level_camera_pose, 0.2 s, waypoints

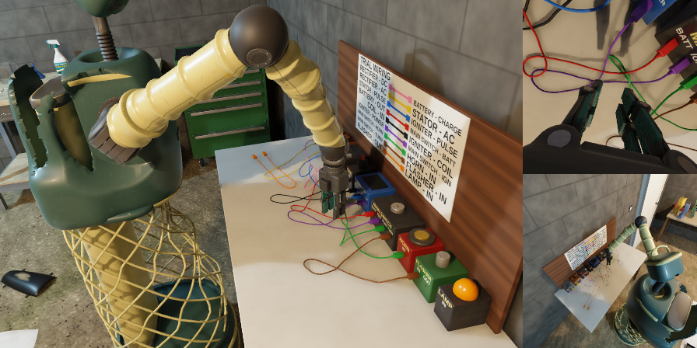R 170 762 1025, 0 100 0, 64 0 -77, 34. Base. Camera 850, -4 51 86, 100 9 0
R542691506500600500564500423034 B500500500

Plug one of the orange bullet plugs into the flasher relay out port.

R537691521500600500575500434034
